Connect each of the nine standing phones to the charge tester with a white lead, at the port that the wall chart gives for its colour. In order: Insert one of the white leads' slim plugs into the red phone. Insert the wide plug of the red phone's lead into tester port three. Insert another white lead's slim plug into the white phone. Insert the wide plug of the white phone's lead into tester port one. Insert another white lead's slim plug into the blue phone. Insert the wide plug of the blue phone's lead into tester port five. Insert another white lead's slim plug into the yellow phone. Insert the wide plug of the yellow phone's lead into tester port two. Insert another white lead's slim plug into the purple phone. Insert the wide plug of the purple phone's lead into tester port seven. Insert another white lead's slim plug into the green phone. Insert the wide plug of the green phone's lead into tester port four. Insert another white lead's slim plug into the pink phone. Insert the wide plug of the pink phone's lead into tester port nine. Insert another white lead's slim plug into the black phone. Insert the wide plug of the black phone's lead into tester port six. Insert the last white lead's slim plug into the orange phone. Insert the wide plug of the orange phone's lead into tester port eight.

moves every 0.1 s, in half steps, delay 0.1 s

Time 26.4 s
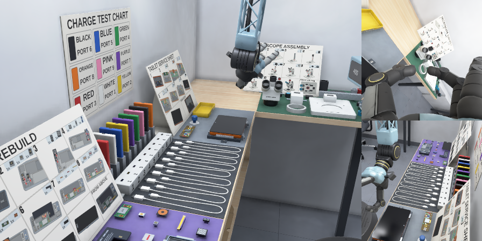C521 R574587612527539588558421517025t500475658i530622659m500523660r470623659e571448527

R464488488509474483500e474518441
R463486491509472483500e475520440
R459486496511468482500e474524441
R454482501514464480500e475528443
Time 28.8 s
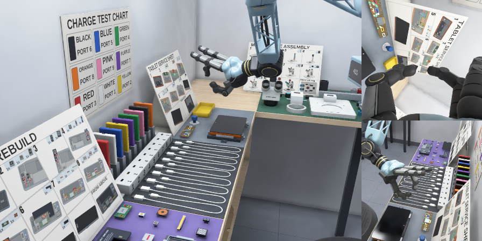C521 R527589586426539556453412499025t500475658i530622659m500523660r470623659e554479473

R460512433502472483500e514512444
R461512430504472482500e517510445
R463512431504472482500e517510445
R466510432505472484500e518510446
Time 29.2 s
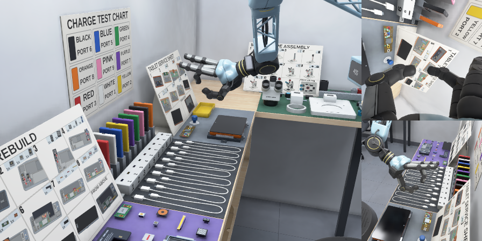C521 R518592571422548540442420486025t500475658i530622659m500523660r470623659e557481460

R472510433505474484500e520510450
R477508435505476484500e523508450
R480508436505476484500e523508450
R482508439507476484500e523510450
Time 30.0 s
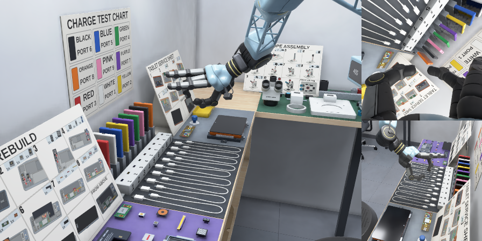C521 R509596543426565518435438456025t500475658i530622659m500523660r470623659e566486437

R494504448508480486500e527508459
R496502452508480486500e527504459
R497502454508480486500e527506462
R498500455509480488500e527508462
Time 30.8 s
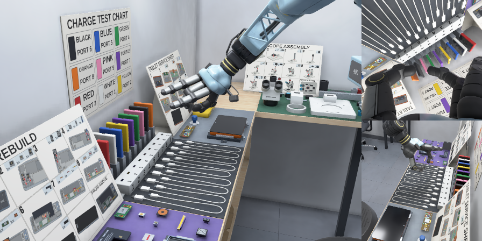C521 R508597523436577508441458431025t500475658i530622659m500523660r470623659e578489420

R504496466510484490500e527508471
R504496466510484490500e529506470
R503496469510486490500e527504475
R504496470508486491500e526504474
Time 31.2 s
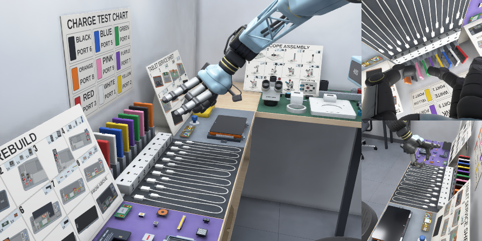C521 R509596515441581507447468421025t500475658i530622659m500523660r470623659e585491413

R505494472509488492500e527506475
R504494475509488492500e526506476
R505494476509488492500e522504483
R504496479509488492500e523504480
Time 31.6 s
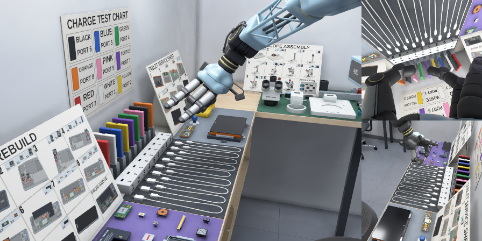C521 R510595509446584507454477414025t500475658i530622659m500523660r470623659e590492408

R504494479508490493500e523506480
R505494481508490493500e521508481
R504494482508490493500
R504494482507492496500
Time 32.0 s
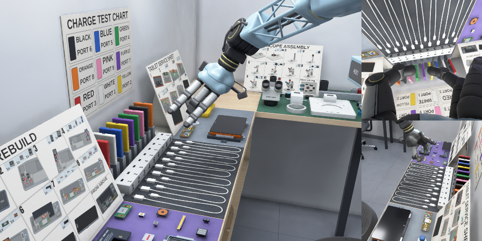C521 R512594505450586508460485410025t500475658i530622659m500523660r470623659e595493404

R505492484507492496500
R506494485507492496500e519506485
R502494487507494496500e519508485
R502496487506494494500e515506489
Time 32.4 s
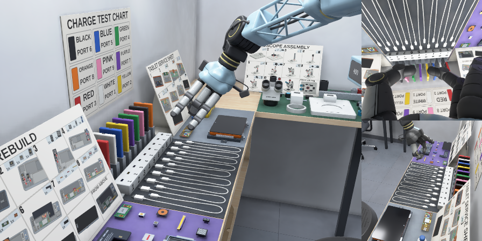C521 R513593502452587510465491407025t500475658i530622659m500523660r470623659e600493400

R503494489504494495500
R502494492505494497500
R502494492505496497500
R502496492503496498500
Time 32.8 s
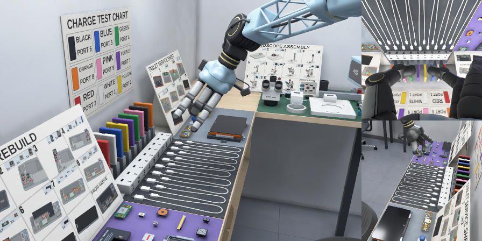C521 R513592499454588512469496405025t500475658i530622659m500523660r470623659e603494398

R503496494503496498500
R502498496503496498500
R502498495
R501498497502498499500
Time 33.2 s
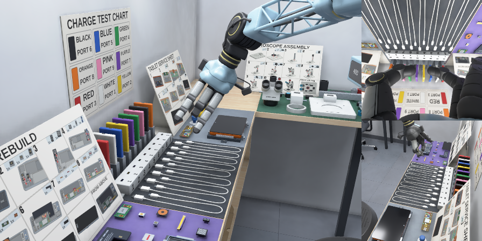C521 R514591498455588513472499404025t500475658i530622659m500523660r470623659e605494397

R502498499e504508495
R502498499
hold
hold
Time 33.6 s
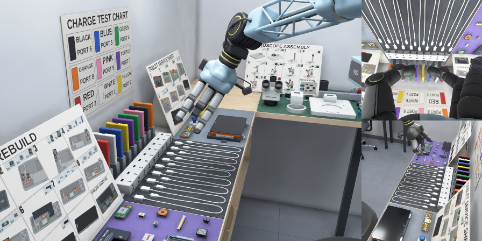C521 R514591497455588513472500404025t500475658i530622659m500523660r470623659e606495396

hold
hold
R482520489493498488500i500502498m500499500r500502498
R465542478486498476500t500503499i500501499m500496498r500501499
R452558472484498472500t500501500i500502498m500499500r500502498e432504543
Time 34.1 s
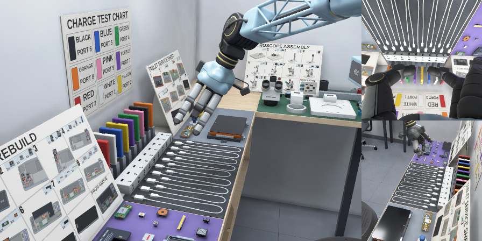C521 R512593496460591510473498404025t500475658i530622659m500523660r470622659e604494398

R452562468486498471500t500502499m500497499e431522541
R452566463487500473500t500504499i500499500m500494498r500499500e435532539
R448570465490500478500t500500501i500503497m500499500r500503497e442540535
R451572466491498484500t500500501i500505496m500502501r500505496e449546531
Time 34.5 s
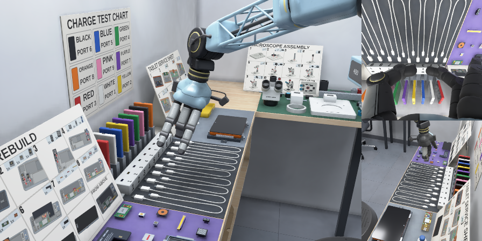C521 R501608488479598501472495404017t500477657i530619662m500518658r470619662e590498406

R452572468491498489500i500503497e456546527
R455574468492500493500i500505496m500502501r500505496e463548523
R458578471491500496500
R465580474491498496500
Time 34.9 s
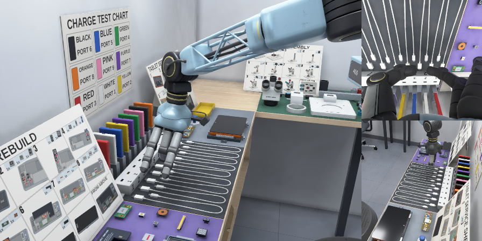C521 R491624481488599496472492404021t500477658i530623659m500521660r470625657e580509412

R471576482493498492500i500501499r500501499
R484548488
R494516494497500499500
hold
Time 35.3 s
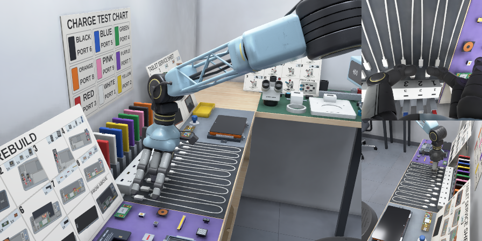C521 R486637477493599492473490404021t500477658i530624657m500521660r470623658e573518418

hold
hold
hold
R500514500
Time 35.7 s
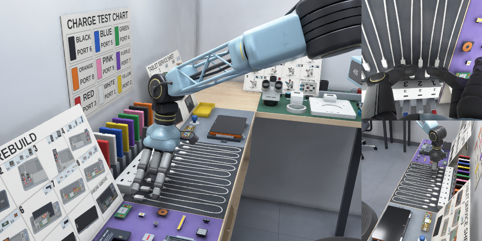C521 R486636477492599491473490404021t500477658i530624657m500521660r470623658e573517418

R497526499
R498528501e497522502
R500520500e501522497
R500514500e498512501
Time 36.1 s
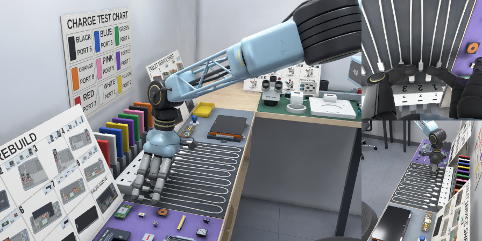C521 R486641477493599491473490404021t500477658i530624657m500521660r470623658e572520418

R500512500e500506500
hold
hold
hold
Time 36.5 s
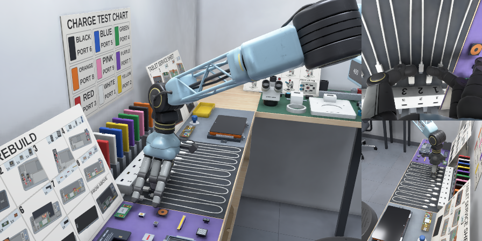C521 R486643477492599492473490404020t500477658i530624657m500521660r470623658e572522418

Rt500502500m500499500r500501499
Rt500505500m500495500
hold
Rm500495500r500502498
R499504498t500504500m500495500
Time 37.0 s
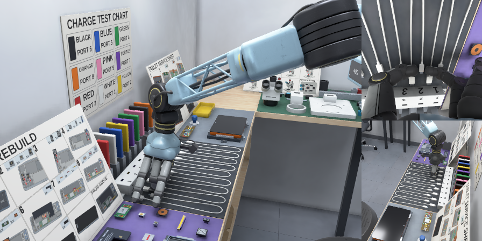C521 R486643477492599492473490404013t500480658i530624657m500517660r470623659e572523418

Rm500495500
Rt500504500m500495500
Rt500504500m500495500
Rt500504500m500495500
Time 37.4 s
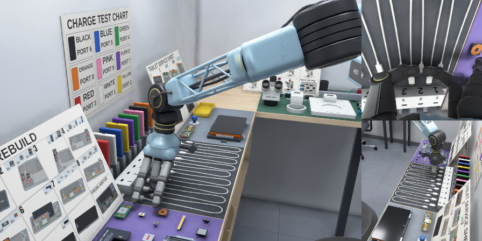C521 R486643477492599492473490404004t500484658i530624657m500511660r470622659e572523418

R500502500t500499500m500500501
Rt500501499i500498502m500499499r500501499
Rt500502498i500493506m500497498r500497502
Rt500505497m500494497r500493506
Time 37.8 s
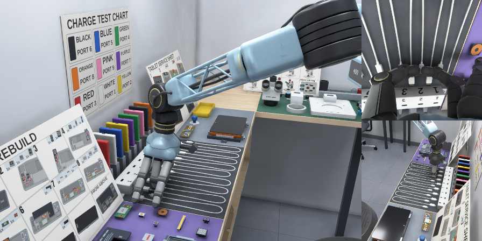C521 R486643477492599492473490404000t500485658i530624658m500508659r470622660e572523418

Rt500505498i500492506r500492506
Ri500492506r500494505
Rt500504499i500492506r500495504
R499498503i500492505m500495498r500494504
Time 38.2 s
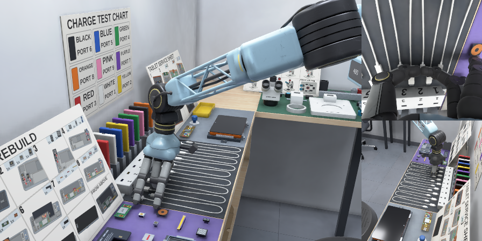C521 R486643477492599491473490404000t500487657i530614666m500506658r470612667e572523418

Ri500492505r500496503
Ri500492505r500498501
Rt500504498i500492505
Ri500493504
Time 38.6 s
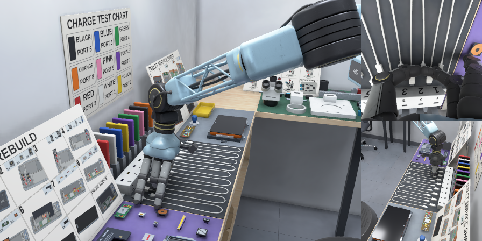C521 R486643477492599491473490404000t500487657i530605672m500506658r470605672e572523419

hold
hold
R502496499i500497501
R502490499t500501500i500497501m500499500r500504497
R500484500i500501499r500508495
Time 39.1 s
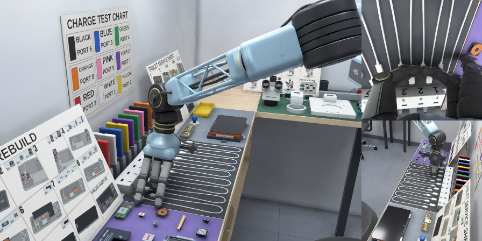C521 R486643477492599491473489404000t500487657i530599675m500506658r470603674e572522419

R500480500t500500499i500507496m500499500r500511493
R500474500t500500499i500509495r500512492
R500470500i500508495m500499499r500508494
R500480500i500506496r500505496
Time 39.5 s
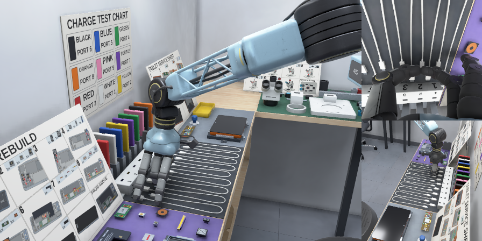C521 R486639477492599491473489404000t500486657i530603672m500507659r470611668e573519418

Ri500504498
R500500500t500502500i500503499m500499500r500504497
Ri500502499
hold
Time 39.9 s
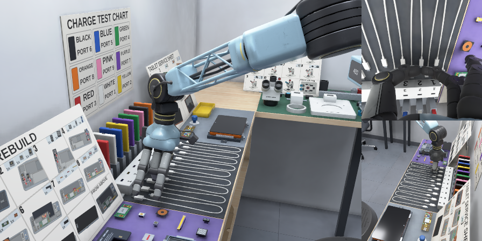C521 R486636477492599491473490404000t500486657i530610668m500507659r470612667e573518418

Rm500498499
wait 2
Rt500501499i500501499m500499499r500503498
Rt500496500i500507495m500505501r500505496
Rt500492500i500512491m500511501r500505496
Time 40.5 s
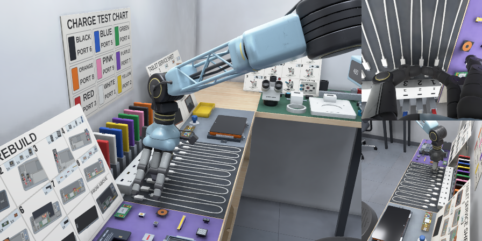C521 R486636477492599491473490404000t500487658i530610668m500507659r470615665e573518418

Rt500490500i500512491m500513501r500506495
Ri500509493r500506495
hold
hold
